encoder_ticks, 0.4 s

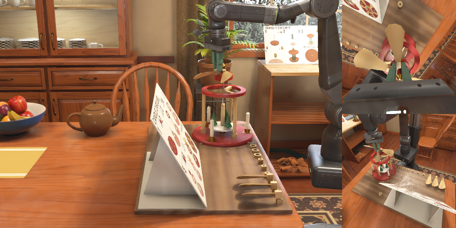R joints -15 24 60 -2 98 -27, 549 56 1066, -4 -4 -100, 67 -74 1, 14. Torso joints 308. Base. Camera 375 1691 1382, 21 -93 -29, -98 -21 -1
1877,2326,2735,2027,3160,1737,14,308,0,0,2048

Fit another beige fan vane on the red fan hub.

1847,2309,2682,2030,3230,1796,28,308,0,0,2048
